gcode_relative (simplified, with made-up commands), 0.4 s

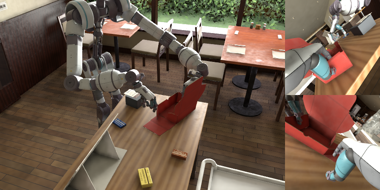R 693 -164 64, 3 3 -100, 100 4 3, 45, tips 22 13 152, 21 101 153, 9 55 93. L 805 116 54, 15 -42 -90, 2 91 -42, 1, tips 23 -47 150, 28 -80 154, 9 -56 78. Base. Camera 1674 -1233 1111, -59 60 -54, 72 69 -1

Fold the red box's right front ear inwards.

T1 G91 G1 X36.4 Y17.3 Z1.6 A-0.1 B-0.5 C12.3 S45.9
T1 M100 (index) 1.1 0.7 -0.3
T2 G91 G1 X0.0 Y0.0 Z0.0 A0.0 B0.0 C0.0 S0.0
